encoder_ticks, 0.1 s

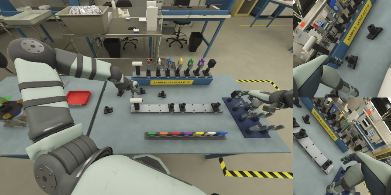R joints 157 48 14 104 28 -19 -59, 523 -330 192, -1 0 -100, 93 36 -1, 73, tips 12 -3 104, 20 82 105, 5 82 105, -9 34 56. L joints 134 42 29 120 38 20 -21, 503 250 76, 0 -2 -100, -100 -6 0, 77, tips 13 6 105, 20 -84 106, 5 -84 105, -9 -33 55. Torso joints 713. Base. Head 20 54. Camera 123 25 597, 56 20 -81, 34 -94 0
3838,2599,2204,3229,2362,1837,1374,73,12,-3,104,20,82,105,5,82,105,-9,34,56,3576,2530,2383,3417,2478,2279,1808,77,13,6,105,20,-84,106,5,-84,105,-9,-33,55,713,0,0,2048,2276,2658

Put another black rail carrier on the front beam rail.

3837,2598,2205,3229,2362,1837,1374,73,13,-3,104,20,82,105,5,83,105,-9,34,56,3632,2648,2306,3379,2424,2226,1609,77,13,5,105,20,-83,106,5,-84,105,-9,-34,55,713,0,0,2048,2275,2657
